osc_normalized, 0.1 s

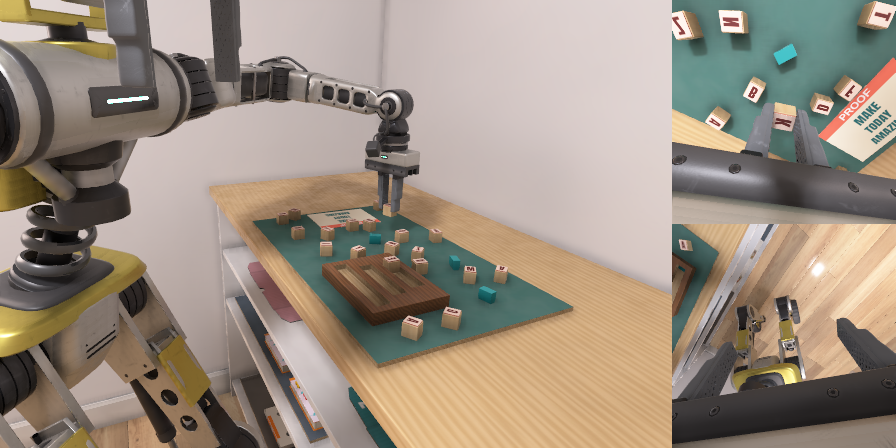R 300 -163 361, 0 0 -100, 0 -100 0, 110. L 376 454 82, 0 0 -100, -85 53 0, 23. Base. Camera 499 -483 365, -24 91 -33, 97 26 2

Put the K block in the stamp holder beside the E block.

[0.000, 0.000, 0.000, 0.000, 0.000, 0.000, -1.00, 0.038, -0.149, -0.001, 0.001, 0.001, 0.222, 1.00, 0.000, 0.000, 0.000]
